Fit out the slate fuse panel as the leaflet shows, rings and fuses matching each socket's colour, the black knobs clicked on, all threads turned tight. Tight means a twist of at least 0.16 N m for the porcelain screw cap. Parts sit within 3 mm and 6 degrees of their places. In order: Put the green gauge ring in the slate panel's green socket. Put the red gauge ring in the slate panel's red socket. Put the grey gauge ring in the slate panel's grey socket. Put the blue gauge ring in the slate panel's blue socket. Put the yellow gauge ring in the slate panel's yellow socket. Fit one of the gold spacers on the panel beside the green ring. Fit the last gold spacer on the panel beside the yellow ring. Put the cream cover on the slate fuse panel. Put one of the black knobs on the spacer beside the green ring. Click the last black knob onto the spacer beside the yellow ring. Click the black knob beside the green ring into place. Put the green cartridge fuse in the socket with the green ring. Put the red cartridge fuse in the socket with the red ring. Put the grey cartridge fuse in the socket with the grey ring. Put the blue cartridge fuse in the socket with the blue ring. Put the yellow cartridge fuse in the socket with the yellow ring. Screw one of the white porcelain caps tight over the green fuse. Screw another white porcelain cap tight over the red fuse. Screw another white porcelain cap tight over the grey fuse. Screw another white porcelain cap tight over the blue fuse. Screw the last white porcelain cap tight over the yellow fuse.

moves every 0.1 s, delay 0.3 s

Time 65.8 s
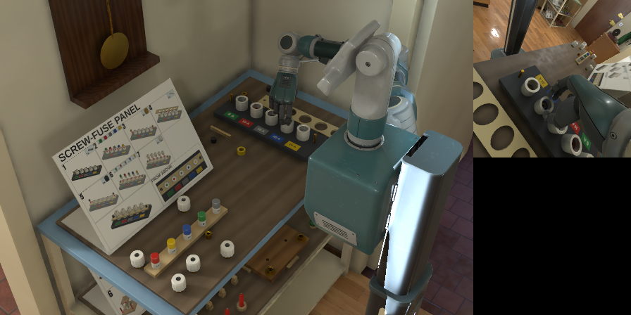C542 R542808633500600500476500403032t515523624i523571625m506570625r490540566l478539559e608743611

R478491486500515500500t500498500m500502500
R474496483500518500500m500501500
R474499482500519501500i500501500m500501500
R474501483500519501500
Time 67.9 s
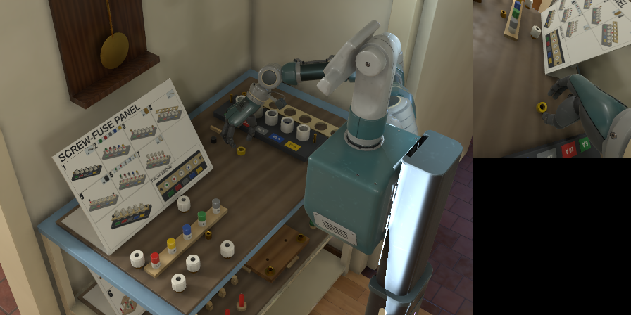C542 R506813612500600500409500458039t515520624i523573625m506574625r490540566l479540559e605746611

R501506499
R502514499
R502519498
R501518498
R501515498
R500510499
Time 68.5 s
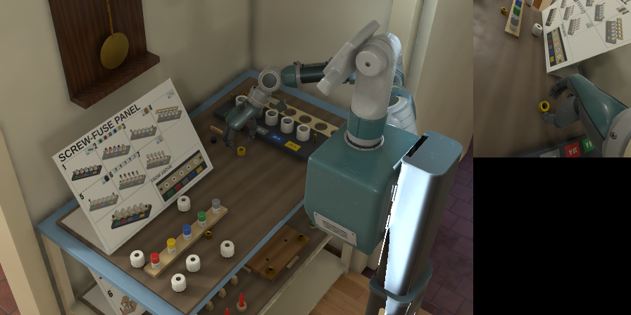C542 R506819612500600500409500458039t515520624i523573625m506574625r490540566l479540559e605748610

R500505499
hold
hold
R500498499i500501500
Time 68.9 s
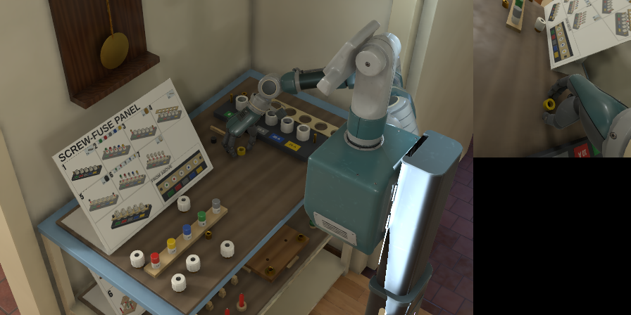C542 R506822612500600500409500458039t515520624i523573625m506573625r490540566l479540559e604750610

R500495499t500502500i500498500m500498500
Rt500508500i500492500m500492500
Rt500511500i500489500m500488500
Rt500511500i500490500m500490500
Rt501505499i500497499m500498499r500500499
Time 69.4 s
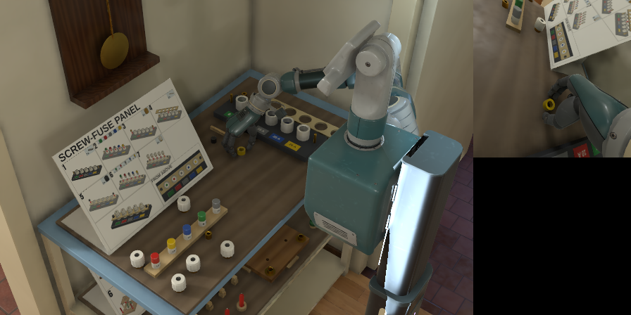C542 R506822612500600500409500458036t515521624i523572625m506572625r490540566l479540559e604750610

Rt501510497i499496498m500497498r500500497l500500498
R501499499t502516495i499494498m499495497
Rt502514496i499493498r500500497l501500497
Rt502514496i499491498m500492498r500500497
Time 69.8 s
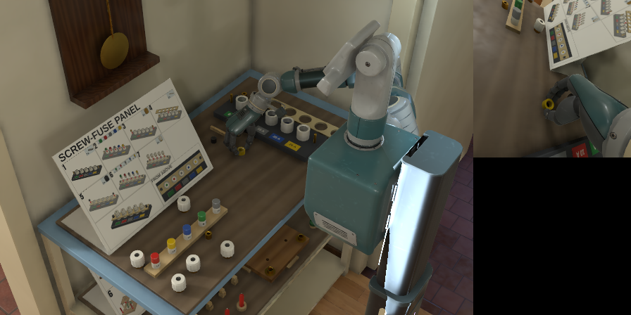C542 R506821612500600500409500458020t515529624i524564625m507564625r490540565l479540559e604750610

Ri498490497r500500497l501501498
Rt501514496r500500497l500500498
Rr500500497l500500498
R500494498e500495501
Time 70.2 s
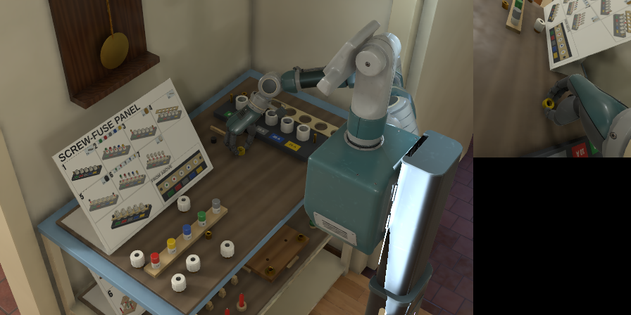C542 R507821612500600500409500458018t515531624i524564625m506562625r490540562l479540556e605750610

R500485498r500501498l500501498
R503478500500505500500
R510478501500512500500
R516481503500517500500r499501499l500501499
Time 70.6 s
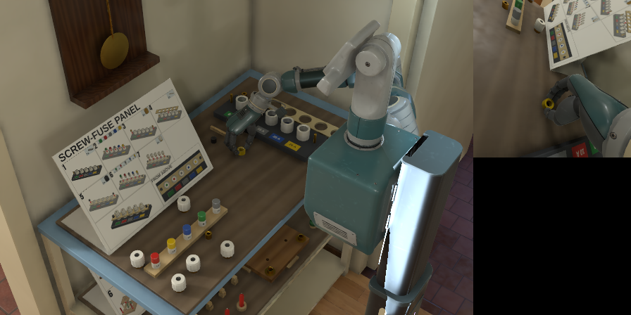C542 R506819612500600500409500458018t515530624i523564625m506562625r490540558l479540553e605748610

R518486503500519500500
R517489503500520500500
R517491503500520500500r500501499l500500499
R517491503500520500500
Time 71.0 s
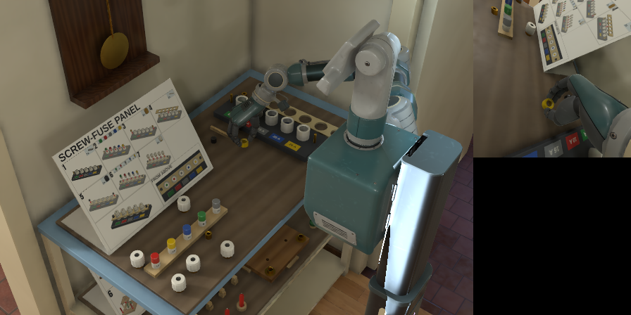C542 R511812613500600500404500473018t515530624i523564625m506562625r490541557l478541552e613743610

R517492503500520500500
R517492502501520500500
R517493503501520500500
R517493503500520500500
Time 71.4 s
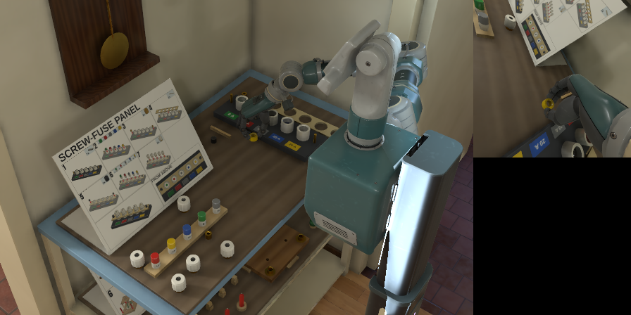C542 R518808615500600500400500504018t515530624i523564625m506562625r490542556l478542551e622739607

R517494503500520500500
R517494503500520500500
R517494502500520500500
R517494503500520499500
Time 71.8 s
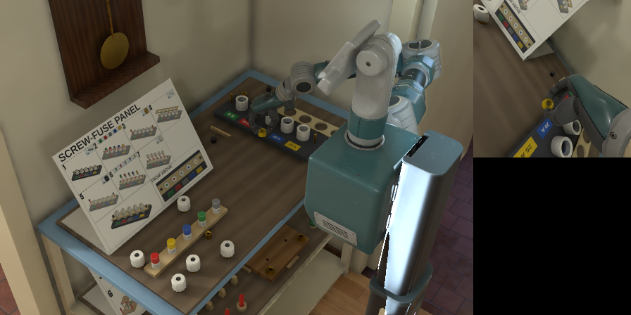C542 R525805617500600500405500532018t515530624i523564625m506562625r490542556l478542551e629736605

R518495503500520499500
R517495503500520500500
R518496503500520500500
R517496503500520500500
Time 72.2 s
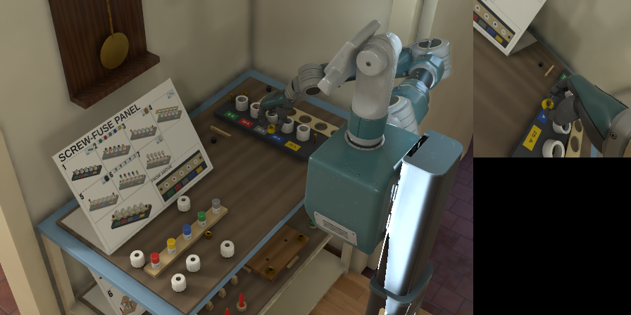C542 R532803619500600500417500556018t515530624i523564625m506562625r490542556l478542551e634734603

R517496503500520500500
R517496503500520500500
R517497503500520499500
R517497502500519499500
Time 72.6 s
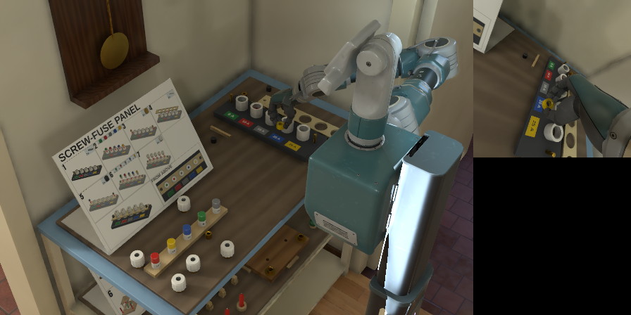C542 R539802620500600500436500577018t515530624i523564625m506562625r490542556l478542551e637732601

R517498503501519499500
R518499503501520500500
R518500503500520500500
R517503503500519500500
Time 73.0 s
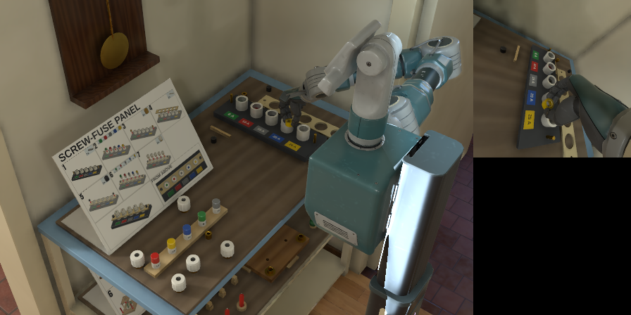C542 R545801622500600499456500590018t515530624i523564625m506562625r490542556l478542551e638732600

R514508502500516499500
R510509501500511499500
hold
R501501499500502500500
